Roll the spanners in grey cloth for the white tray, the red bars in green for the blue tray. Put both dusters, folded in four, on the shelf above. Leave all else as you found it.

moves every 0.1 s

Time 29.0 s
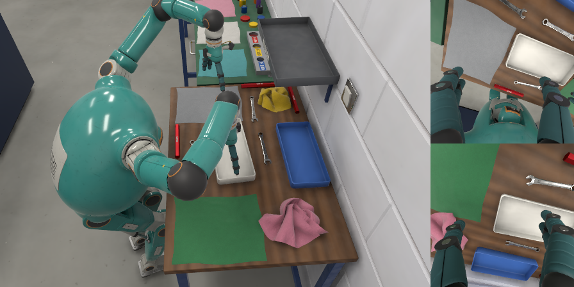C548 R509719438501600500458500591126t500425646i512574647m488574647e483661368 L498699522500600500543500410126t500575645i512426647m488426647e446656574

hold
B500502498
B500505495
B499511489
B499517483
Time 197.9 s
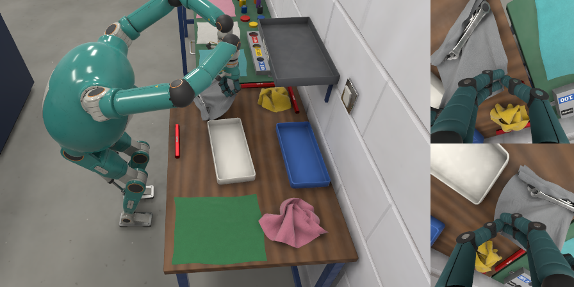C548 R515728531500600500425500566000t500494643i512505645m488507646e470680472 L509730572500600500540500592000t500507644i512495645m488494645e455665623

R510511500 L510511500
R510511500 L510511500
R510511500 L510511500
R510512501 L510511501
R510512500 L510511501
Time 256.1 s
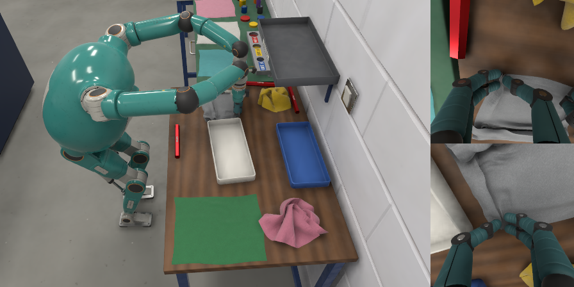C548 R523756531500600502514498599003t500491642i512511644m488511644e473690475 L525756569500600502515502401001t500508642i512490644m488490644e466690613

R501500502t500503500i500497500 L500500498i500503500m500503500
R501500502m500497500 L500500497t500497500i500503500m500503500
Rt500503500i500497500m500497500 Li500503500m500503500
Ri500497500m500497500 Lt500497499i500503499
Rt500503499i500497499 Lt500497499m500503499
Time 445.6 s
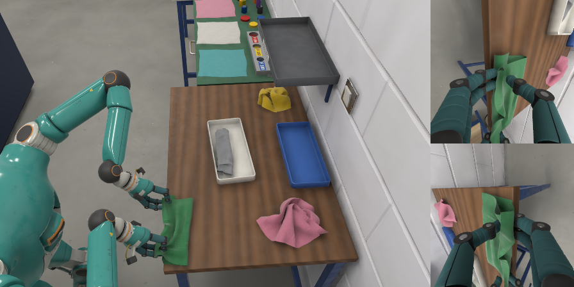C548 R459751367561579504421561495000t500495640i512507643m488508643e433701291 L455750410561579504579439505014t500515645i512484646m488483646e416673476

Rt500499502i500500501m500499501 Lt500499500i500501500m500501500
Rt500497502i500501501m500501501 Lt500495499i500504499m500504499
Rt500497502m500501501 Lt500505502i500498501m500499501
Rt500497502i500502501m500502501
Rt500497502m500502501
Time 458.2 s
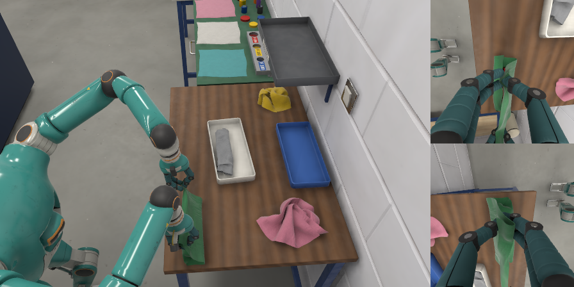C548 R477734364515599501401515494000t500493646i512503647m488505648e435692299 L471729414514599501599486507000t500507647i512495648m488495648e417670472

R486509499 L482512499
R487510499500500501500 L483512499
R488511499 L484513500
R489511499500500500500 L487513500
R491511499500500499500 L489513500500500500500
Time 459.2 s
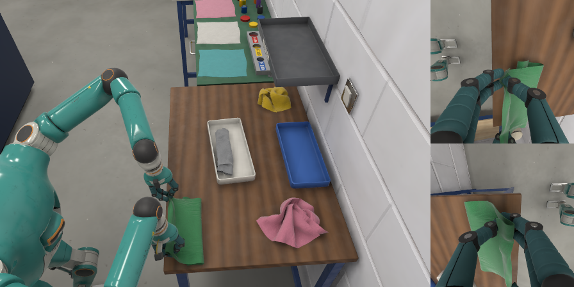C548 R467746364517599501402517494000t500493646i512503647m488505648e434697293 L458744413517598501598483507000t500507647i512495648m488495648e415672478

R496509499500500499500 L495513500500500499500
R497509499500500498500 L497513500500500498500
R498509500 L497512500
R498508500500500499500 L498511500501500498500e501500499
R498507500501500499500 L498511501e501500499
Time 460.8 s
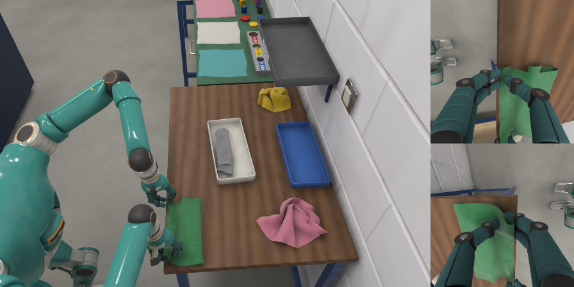C548 R465752363521598501402521494002t500489645i512509647m488509646e433700291 L455752413521598501598479506002t500510645i512491647m488491647e416675478

R497501500t500492500i500509500m500509500 L497501500t500508500i500491500m500491500
R497501500t500497500i500504500m500504500 L498500500t500504500i500496500m500496500
R497500500t500494500i500506500m500507500 L498500500t500507500i500493500m500493500
R497500500 L497500500
Lt500503500
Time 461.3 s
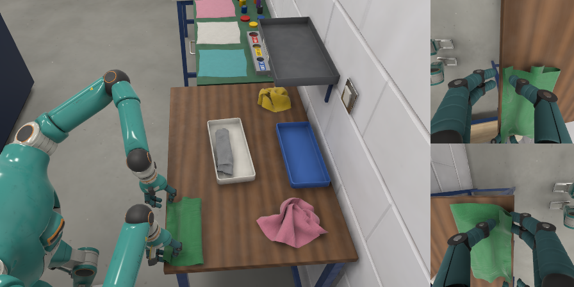C548 R463752363521598501402521494022t500480645i512519647m488519646e433701290 L454753413521598501598479506023t500521645i512480646m488481647e415675479

Ri500502500
Rt500499500
hold
hold
R496499499t500498500i500501500m500502500 L498498499t500501500i500499500m500499500
R491499499t500497500i500503500m500503500 L496496499t500502500i500498500m500498500
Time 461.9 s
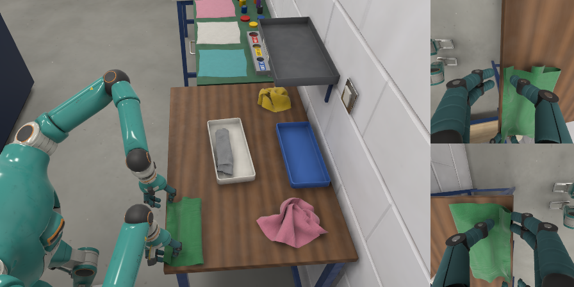C548 R463752363521598501402521494026t500478645i512521647m488521647e433701290 L454753413521598501598479506026t500522645i512479646m488479647e415674479

R489499499 L496495500
R489499499500500501500t500496500i500504500m500504500 L496496501t500502500i500498500m500498500
R489497499 L495494502
R488496499t500496500i500504500m500504500 L493492503t500502500i500498500m500498500
R488494500t500497500i500504500m500504500 L493490505
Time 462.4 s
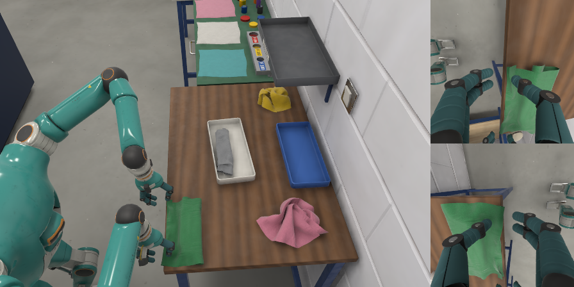C548 R457751363520598501402521494035t500473645i512525647m488525647e432700289 L451750413521598501598479507031t500524645i512477647m488477647e413673480

R490493501t500496500i500504500m500504500 L493490507t500502500i500498500m500498500
R494491503500500501500t500496500i500504500m500504500 L494489510500500502500
R498490505499500503500t500496500i500504500m500503500 L495489513500500504500t500502500i500498500m500498500
R501488508499500504500t500496500i500504500m500504500 L496488516500500504500
R504487510500500505500t500497500i500504500m500504500 L495487519500500505500t500502500i500498500m500498500
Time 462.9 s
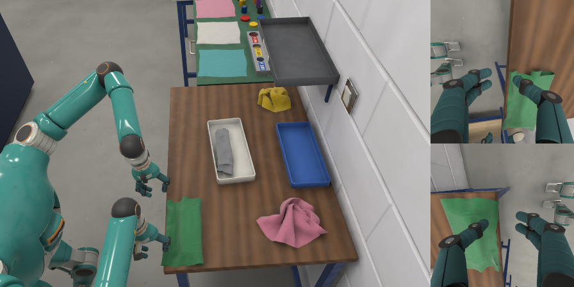C548 R453747364518598501402518494046t500468646i512531647m488531647e433697291 L448744419518598501598482506036t500527645i512474647m488474647e408671486

R504487510500500505500t500495500i500505500m500505500 L495486519500500505500
R504487510500500505500 L496487519500500505500e486495512
R504488508499500504500t500496500i500504500m500504500 L496489516500500504500t500501500i500499500m500499500
R503491506499500503500 L497492513500500503500
R501495503 L499495507
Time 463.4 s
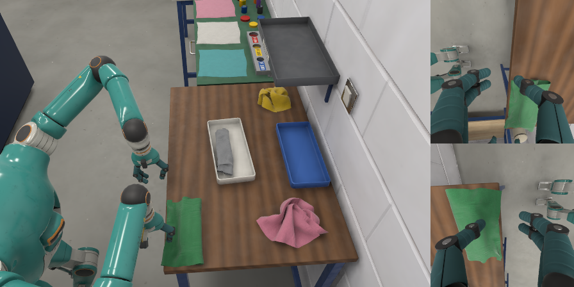C548 R455739370509600500401509494058t500462645i512537647m488537647e435695297 L445737429509600501599491506039t500529645i512472647m488472647e402670492

hold
hold
hold
R505501503t500499500i500501500m500501500 L497499505500500501500
R510501507500500501500t500497500i500503500m500503500e502498507 L493498511
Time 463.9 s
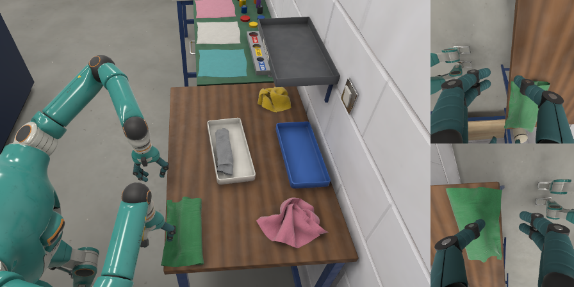C548 R456739370508600500401508494059t500461645i512538647m488537647e435695298 L444736430508600501599492506040t500529645i512472647m488472647e401670493

R514501510500500503500 L490496517499500502500
R518501513500500504500t500496500i500504500m500504500 L488494522500500503500
R523502516500500504500 L485493528500500504500
R526502519500500504500t500496500i500504500m500504500 L482492531500500504500
R528504521500500503500 L482492532500500504500
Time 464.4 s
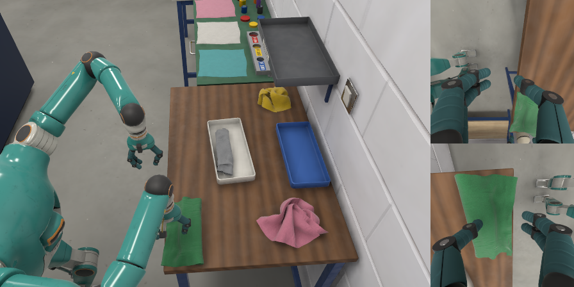C548 R466740378501600500400501494068t500457645i512542647m488542647e438695309 L437733443503600500600497507040t500529645i512472647m488472647e390672503

R529506521500500502500t500497500i500504500m500504500 L484493530500500503500
R527507519500500501500 L488495525500500502500
R523508516t500498500 L492497519
R517511511 L495498513
R510513507 L497499508
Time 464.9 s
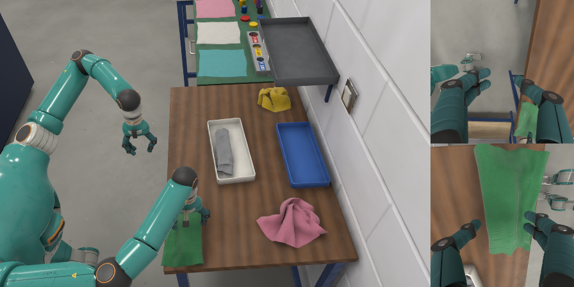C548 R479745387498600500400498493075t500454645i512546647m488545647e440698325 L431731455500600500600500506040t500529645i512472647m488472647e380675509

R505513503
R502511501 L500500501
R500507500
hold
hold
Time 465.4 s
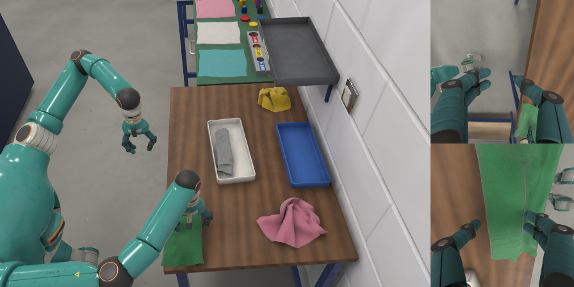C548 R480749388498600500400498493075t500453645i512546647m488545647e440700326 L431731456500600500600500506040t500529645i512472647m488472647e379675510

hold
R499503499t500498500i500502500m500502500
R498506499t500497500i500503500m500503500e501499499
R498507500
R499506500
R499507500
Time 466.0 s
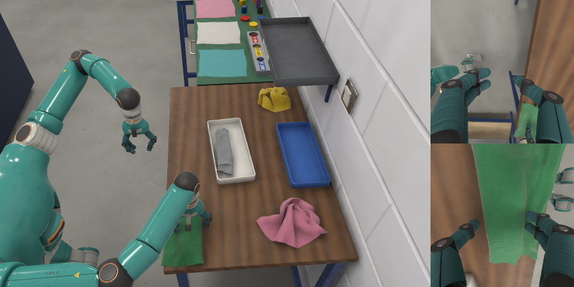C548 R479752387499600500400499494080t500451646i512548647m488548647e440701325 L431731456500600500600500506040t500529645i512472647m488472647e379675510

R500507500
R500507500
R500506500
R500506500
R500505500
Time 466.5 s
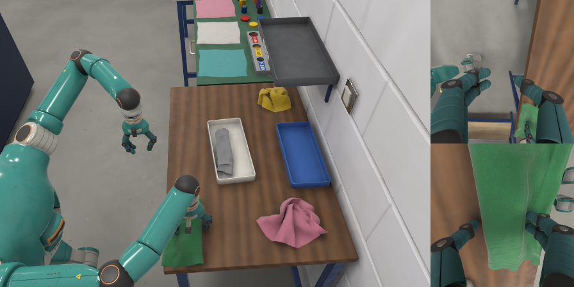C548 R479755387499600500400499494080t500451645i512548647m488548647e440703325 L431731456500600500600500506040t500529645i512472647m488472647e379675510

R500503500
hold
L500500500
hold
Rt500502500
R499503500t500505500i500497500m500497500
Rt500509500i500494500m500494500
Rt500513499i500491500m500490500
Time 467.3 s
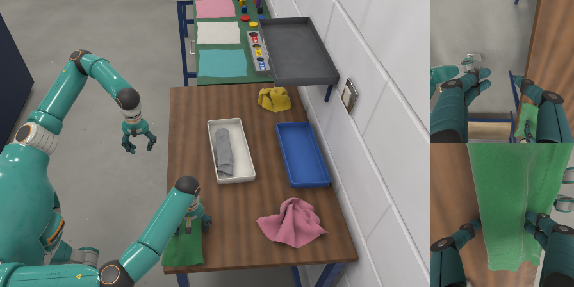C548 R479756388498600500400498493076t500454645i512547647m488547646e440703325 L431730456500600500600500506040t500529645i512472647m488472647e379675510

Rt500516499i500488500m500487500
Rt500497500i500500501m500500501
Ri500502500
Rt500492500i500503500m500503500
Rt500497500m500503500
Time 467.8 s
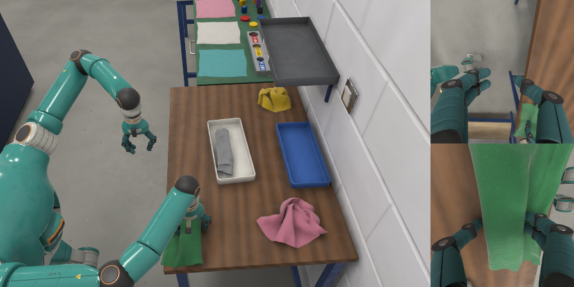C548 R479756388498600500400498494071t500455645i512544647m488543647e440703325 L431730456500600500600500506040t500529645i512472647m488472647e379675510

Ri500502500m500503500
Ri500501500m500501500
Rt500505500i500497500m500497500
Rt500509500i500493500m500493500
Rt500514499i500489500m500489500
Rt500516498i500486499m500486499
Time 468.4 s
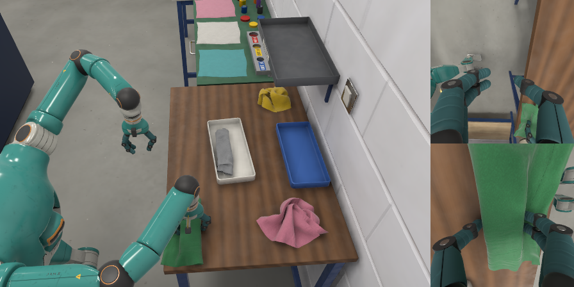C548 R479756388498600500400498493065t500459645i512541647m488541646e440703325 L430730456500600500600500506040t500529645i512472647m488472647e379675510

Rt500499500i500499500m500499500
Rt500501500i500499500m500499500
Rt500505500i500496500m500496500
Rt500510499i500493500m500493500
Rt500512498i500491499m500491499
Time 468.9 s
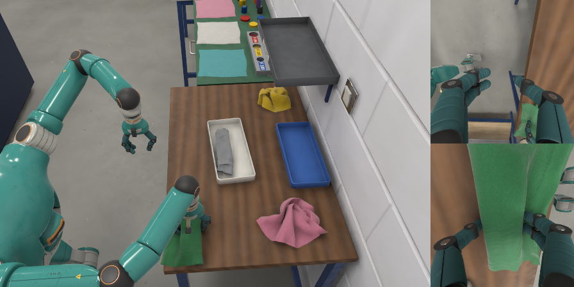C548 R479756388498600500400498494063t500460645i512541646m488540646e440703325 L431730456500600500600500506040t500529645i512472647m488472647e379675510

Rt500514498i500490499m500489499
Rt500516498i500487499m500487499
Rt500517498
Rt500517497
Ri500486499m500486499
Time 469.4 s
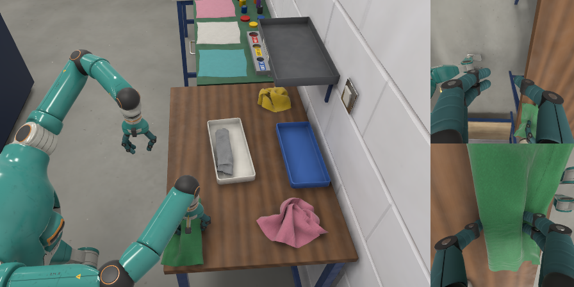C548 R479756388498600500400498494062t500461645i512540647m488540646e440703325 L431730456500600500600500506040t500529645i512472647m488472647e379675510

hold
Ri500486498
Rt500511498i500487498m500487498
Rt500505500i500492499m500491499
Rt500502501i500494500m500493500
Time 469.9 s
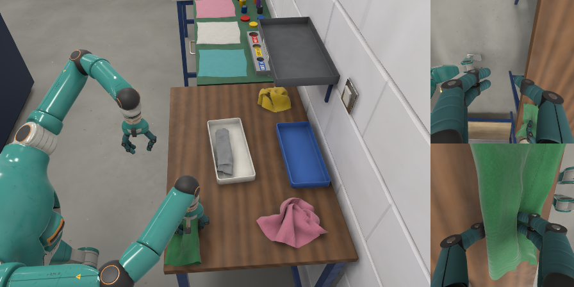C548 R479756388498600500400498493039t500474643i512531646m488531646e440703325 L431730456500600500600500506040t500529645i512472647m488472647e379675510

R502503499t500501501i500496500m500495500
Rt500500501m500496500
Ri500497500
Rt500501500i500496500
Rt500508498i500491499m500490499
Rt500515495i500485497m500484497
Rt500519493i500482496m500481496
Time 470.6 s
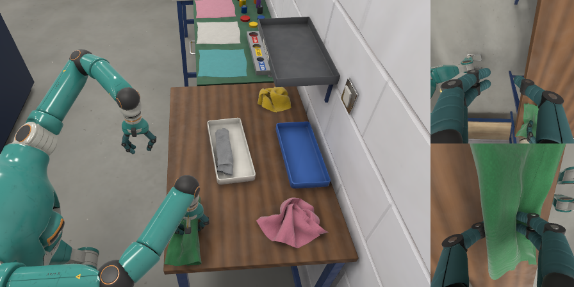C548 R479756388498600500400498493038t500475644i512530646m488530646e440703325 L430730456500600500600500506040t500529645i512472647m488472647e379675510

Ri500482496
Rt500518494
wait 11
R501503499
R501502499
R501501499
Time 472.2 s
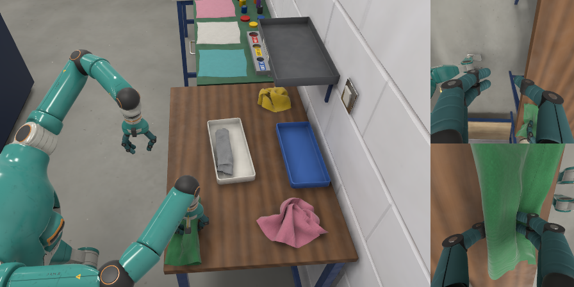C548 R479756388498600500400498493037t500475644i512530646m488530646e440703325 L431730456500600500600500506040t500529645i512472647m488472647e379675510

hold
R501500500t500519494
R501499500
Ri500482495m500482495
R500498499t500519493
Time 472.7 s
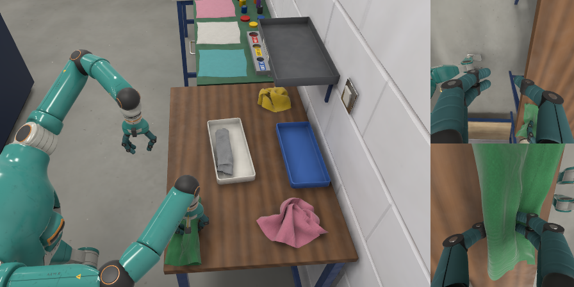C548 R479755388498600500400498494036t500475645i512529646m488529646e440703325 L431730456500600500600500506040t500529645i512472647m488472647e379675510

Ri500482495m500482495
R500498500
R500497501
hold
R500497500t500520493
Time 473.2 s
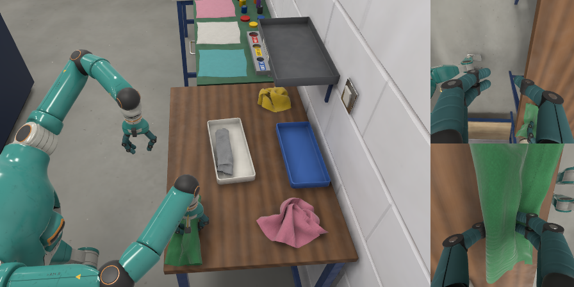C548 R479755387498600500400498494036t500475645i512528646m488528646e440702325 L431730456500600500600500506040t500529645i512472647m488472647e379675510

hold
R500498500
hold
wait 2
R500498500
R500497500
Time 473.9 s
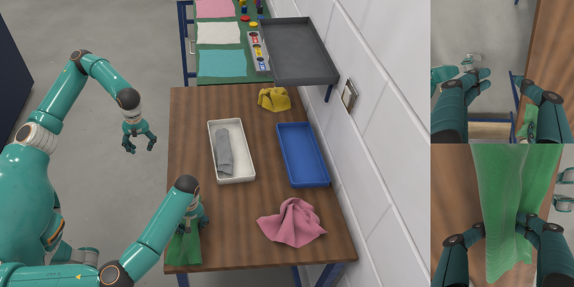C548 R479755387498600500400498494036t500474645i512528646m488528646e440702325 L431730456500600500600500506040t500529645i512472647m488472647e379675510

R500496500
R500496500
R500495500
R500495500
R500496500
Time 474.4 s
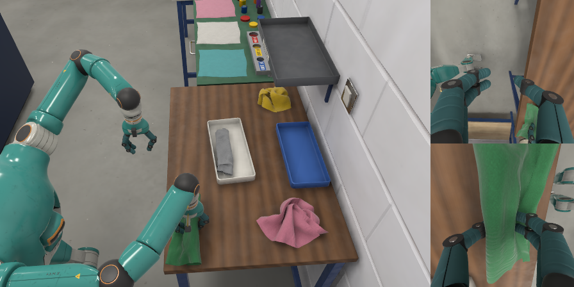C548 R479753387498600500400498494036t500474645i512528646m488528646e440701325 L431730456500600500600500506040t500529645i512472647m488472647e379675510

R500495500
R500494500
R499494500
R499495500
R500495500m500482495
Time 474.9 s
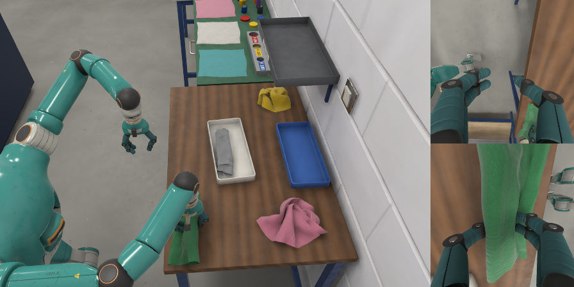C548 R479751387498600500400499494036t500474645i512528646m488528646e440700325 L431730456500600500600500506040t500529645i512472647m488472647e379675510

hold
hold
hold
R501497500500500497500
R502495500500500495500
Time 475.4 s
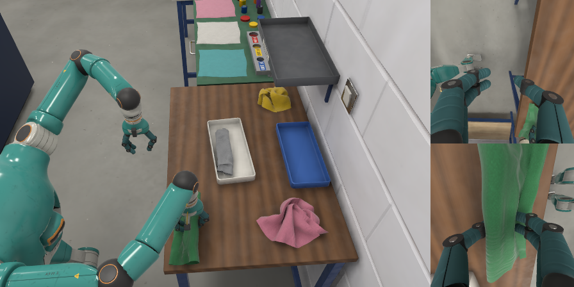C548 R480750387501600500400501494036t500474645i512527646m488527646e440700324 L431731456500600500600500506040t500529645i512472647m488472647e379675510

R502494500500500494500
R502495501501500493500
R503495501501500493500
R503495500500500494500
R503495500500500493500
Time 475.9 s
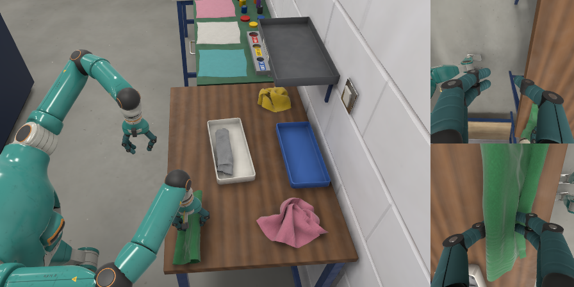C548 R481748388513599501401513494036t500474645i512527646m488527646e440699322 L431731456500600500600500506040t500529645i512472647m488472647e379675510

R502495500501500493500
R502494500501500494500
R503494500501500494500
R503493500500500494500
R503493500500500494500
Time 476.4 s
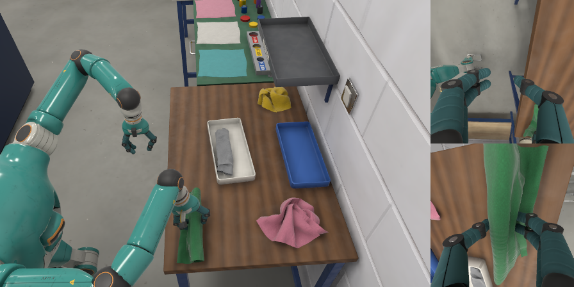C548 R483745388525597502403525494036t500474645i512528646m488527646e439697319 L431731456500600500600500506040t500529645i512472647m488472647e379675510

R503492500501500494500e499492495
R503492500501500493500
R503492500500500493500
R502493501500500494500
R503493501501500494500
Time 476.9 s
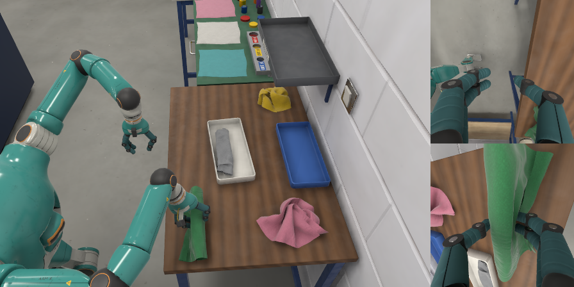C548 R485742388536593502407536494036t500474645i512528646m488527646e439695317 L431731456500600500600500506040t500529645i512472647m488472647e379675510

R503493500501500494500
hold
R500497500
hold
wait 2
R501496495
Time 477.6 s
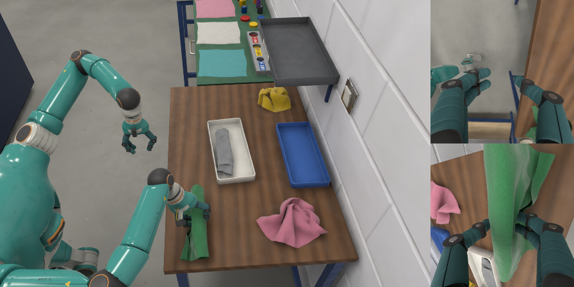C548 R486740388540591503409540494036t500474645i512528646m488527646e439694316 L431731456500600500600500506040t500529645i512472647m488472647e379675510

R502493491
R503490488
R503490487
R503490487
R503490488
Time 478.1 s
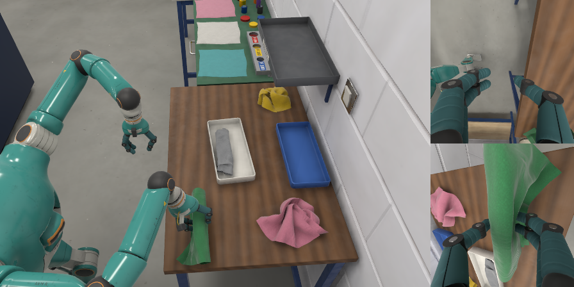C548 R488737383540591503409540494036t500474645i512528646m488527646e438692311 L431731456500600500600500506040t500529645i512472647m488472647e379675510

R504489488
R504490487
R504490487
R503490488
R503490488
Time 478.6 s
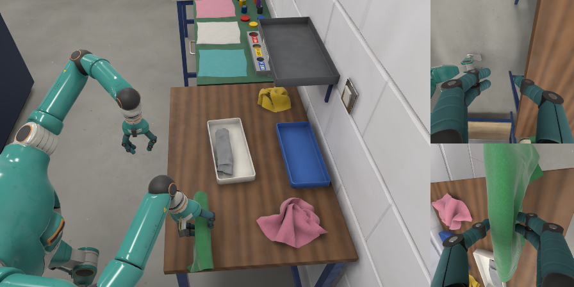C548 R490732375540591503409540494036t500474645i512528646m488527646e437690306 L431731456500600500600500506040t500529645i512472647m488472647e379675510

R503491490
R502494494
hold
hold
hold
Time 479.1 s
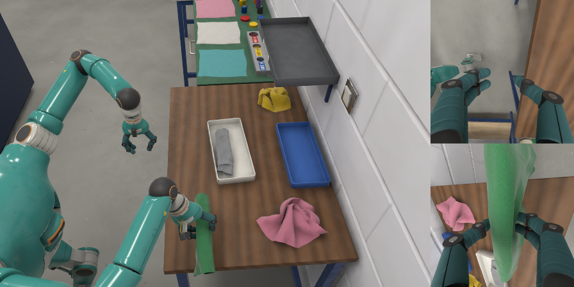C548 R491730372540592503409540494036t500474645i512528646m488527646e436690304 L431731456500600500600500506040t500529645i512472647m488472647e379675510

hold
hold
hold
R499498500
hold
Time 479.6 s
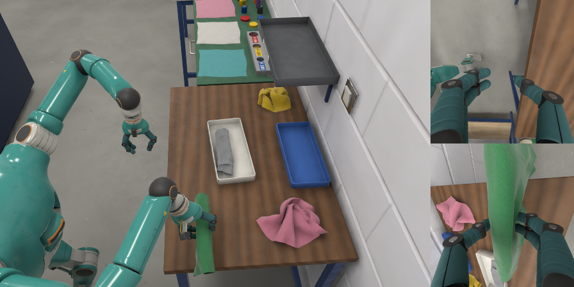C548 R491730372540591503409540494036t500474645i512528646m488527646e436690304 L431731456500600500600500506040t500529645i512472647m488472647e379675510

hold
hold
hold
hold
hold
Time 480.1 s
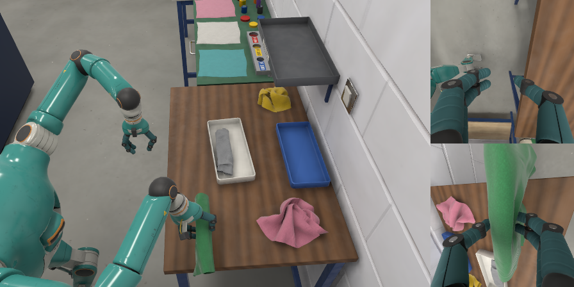C548 R491730372540591503409540494036t500474645i512528646m488527646e436690304 L431731456500600500600500506040t500529645i512472647m488472647e379675510

hold
B501500500
B502501501
B503502501
B504503501
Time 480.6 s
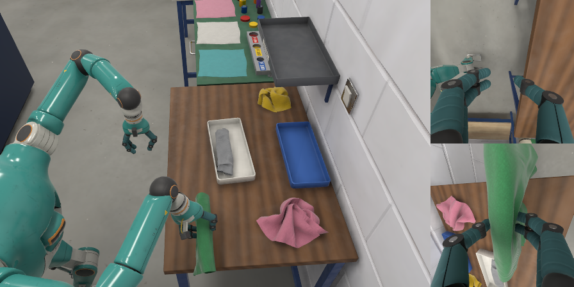C548 R492730373540591503409540494036t500474645i512528646m488527646e437690305 L431730456500600500600500507040t500529645i512472647m488472647e379675510

B506504502
B507505502
B507505502
B508505502
B508505503
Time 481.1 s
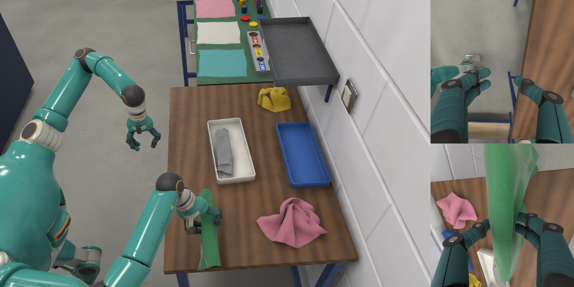C548 R495730377540591503409540494036t500474645i512528646m488527646e441690308 L434731460500600500600500507040t500529645i512472647m488472647e382675513

B508506503
B508506503
B509506502
B508505502
B507505502
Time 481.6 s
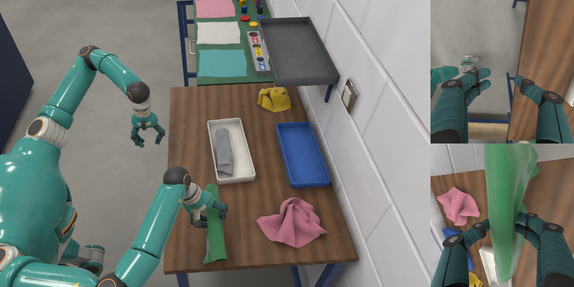C548 R500730382540592504409540493036t500474645i512528646m488527646e446690313 L438731465500600500600500508040t500529645i512472647m488472647e385675517

B506504502
B505503502
B504503502
B503502501
hold
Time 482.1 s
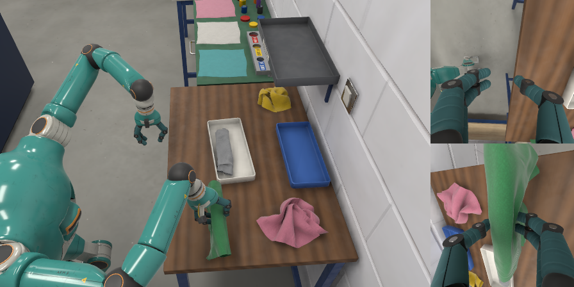C548 R502730385540592504409540492036t500474645i512528646m488527646e449690315 L439731467500600500600500509040t500529645i512472647m488472647e386675520

hold
B501501500
B503502501
B504503502
B505504502
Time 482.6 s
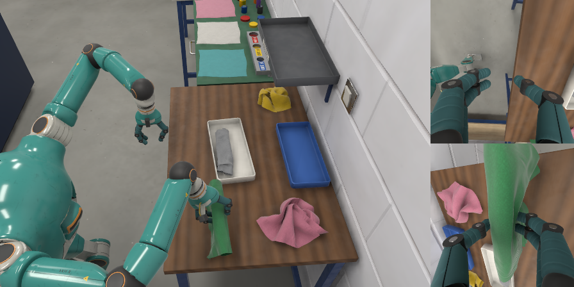C548 R503730386540591504409540492036t500474645i512528646m488527646e450690316 L440730468500600500600500509040t500529645i512472647m488472647e387675521

B506504502
B507505502
B508505502
B509506502
B509506503
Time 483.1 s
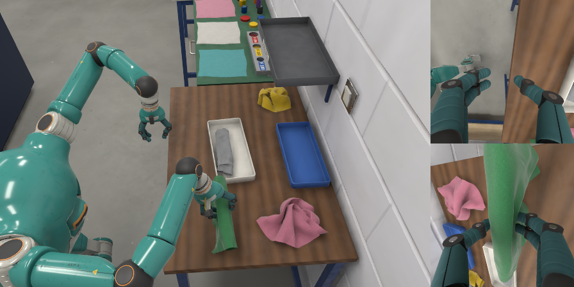C548 R506730390540591504409540491036t500474645i512528646m488527646e454690320 L443731472500600500600500510040t500529645i512472647m488472647e390675524

B508506503
B508505503
B508505502
B507505502
B506504502
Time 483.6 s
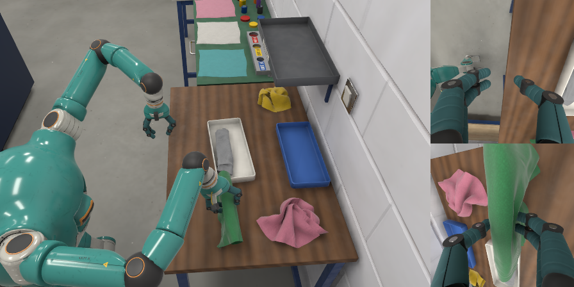C548 R511730395540592505409540490036t500474645i512528646m488527646e459690325 L447731476500600500599500511040t500529645i512472647m488472647e392675528

B505503502
B504503501
B503502501
hold
hold
